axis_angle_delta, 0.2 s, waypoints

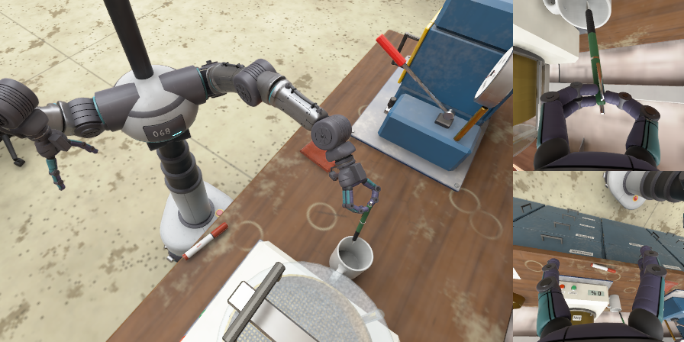R 240 -199 224, 13 13 -98, -71 71 0, 83, tips 0 -50 96, 8 49 97, -8 49 97. L 580 303 212, 86 7 -51, -6 100 4, 5, tips 0 11 84, 8 -6 84, -8 -6 85. Camera 709 -7 738, -49 24 -84, 43 90 1

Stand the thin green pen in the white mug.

right position: 0.0 0.0 0.0
left position: 2.3 -0.4 -8.2; rotation: -0.90 -0.44 -0.04 0.9; gripper: 0.0; thumb: 0.0 -0.2 -0.1; index: 0.0 0.1 -0.1; middle: 0.0 0.4 -0.2
